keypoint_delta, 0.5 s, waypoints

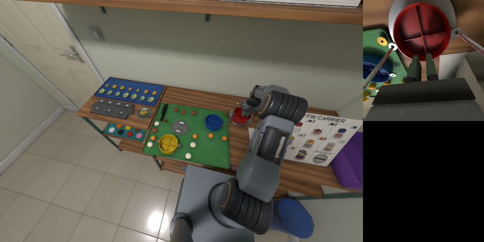R 436 651 511, 1 100 0, 99 -1 -15, 14. Base. Head 14 55. Camera 744, 0 82 57, 100 0 0

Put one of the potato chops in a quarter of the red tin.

R406462495467499521530499477 B500500500
